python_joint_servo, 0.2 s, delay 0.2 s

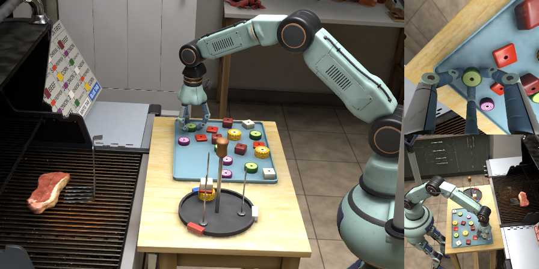R joints 7 40 72 1 61 -142, 594 -74 967, 0 0 -100, -70 71 0, 34, tips 0 -26 146, 22 13 146, -21 12 146. Torso joints 281. Base. Camera 18 1499 1832, 28 -83 -47, -94 -35 6
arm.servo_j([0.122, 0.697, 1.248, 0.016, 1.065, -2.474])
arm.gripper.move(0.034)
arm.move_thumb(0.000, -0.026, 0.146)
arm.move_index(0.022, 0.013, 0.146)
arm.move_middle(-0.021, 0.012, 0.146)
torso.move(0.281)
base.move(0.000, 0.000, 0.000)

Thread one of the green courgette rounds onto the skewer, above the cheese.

arm.servo_j([0.118, 0.655, 1.226, 0.015, 1.129, -2.469])
arm.gripper.move(0.019)
arm.move_thumb(0.000, -0.021, 0.145)
arm.move_index(0.016, 0.010, 0.144)
arm.move_middle(-0.015, 0.010, 0.144)
